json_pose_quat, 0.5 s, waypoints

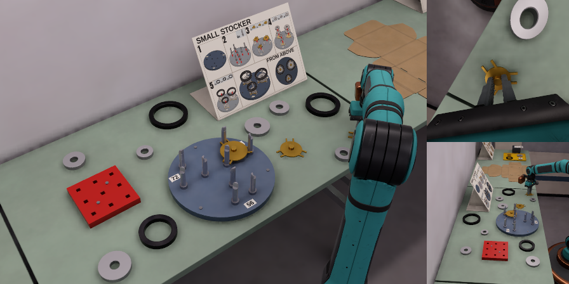R 576 -315 818, 0 0 -100, 33 94 0, 17. Camera -428 429 1899, 70 -16 -69, -24 -97 -2
{"arm": {"position": [0.576, -0.315, 0.818], "rotation": [0.002, -0.166, -0.986, -0.002], "gripper": 0.017}}

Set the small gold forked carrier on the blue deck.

{"arm": {"position": [0.575, -0.310, 0.866], "rotation": [0.000, -0.171, -0.985, 0.001], "gripper": 0.000}}
